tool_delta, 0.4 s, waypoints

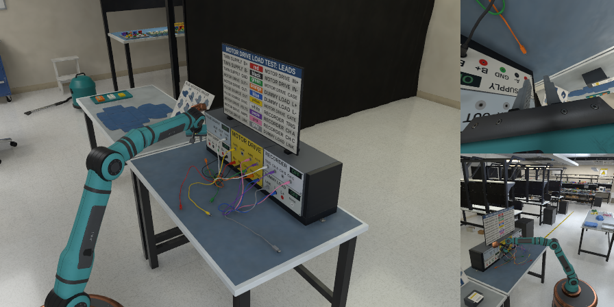R -198 902 1943, -2 81 59, -100 0 -5, 26. Camera 1070, -1 46 89, 100 2 0

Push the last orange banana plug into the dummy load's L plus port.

R534496594494500492500
